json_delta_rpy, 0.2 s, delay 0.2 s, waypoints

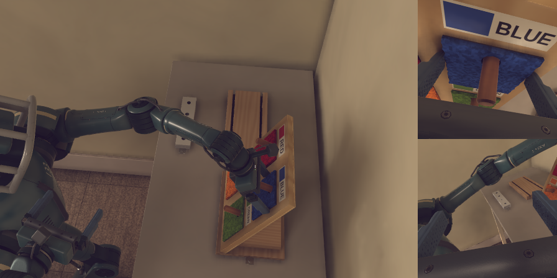R 256 -107 410, 26 96 -14, 96 -27 -5, 110. L 684 76 247, 52 0 -85, 0 -100 0, 103. Base. Camera 572 -624 1342, -3 62 -79, 100 8 2

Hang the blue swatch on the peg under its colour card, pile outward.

{"right": {"position": {"x": 0.6, "y": -0.2, "z": -0.2}, "rotation": {"roll": 0.0, "pitch": 0.1, "yaw": 0.0}}, "left": {"position": {"x": -19.9, "y": -1.7, "z": 10.0}, "rotation": {"roll": -0.4, "pitch": -0.6, "yaw": 0.0}, "grip": 1.00}, "base": {"forward": 0.4, "left": -0.1, "turn_left": 0.0}}
